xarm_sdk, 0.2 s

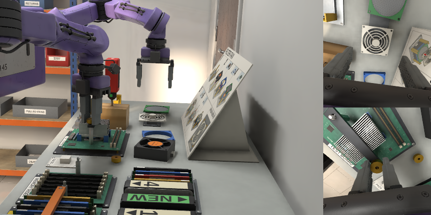R 379 -29 89, 0 0 -100, 97 -22 0, 24. L 454 314 135, 0 -1 -100, 97 25 0, 94. Base. Camera 869 -1080 415, -26 94 -24, 96 28 4
right.set_servo_cartesian([378.7, -29.1, 89.2, 179.9, 0.2, 77.2])
right.set_gripper_position(219)
left.set_servo_cartesian([454.4, 314.1, 135.1, 179.9, 0.5, 104.7])
left.set_gripper_position(849)
base.move(0.0, 0.0, 0.0)

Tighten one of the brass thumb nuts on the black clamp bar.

right.set_servo_cartesian([379.2, -28.2, 89.1, 179.9, -0.3, 39.2])
right.set_gripper_position(138)
left.set_servo_cartesian([454.3, 314.5, 134.7, 179.9, 0.4, 104.7])
